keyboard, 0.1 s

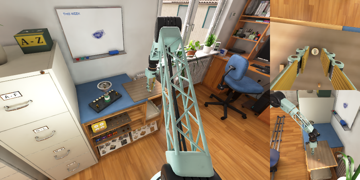R 171 765 1005, 0 100 0, -91 0 -43, 37. Base. Camera 817, 0 62 79, 100 0 0

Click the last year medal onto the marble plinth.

> f4
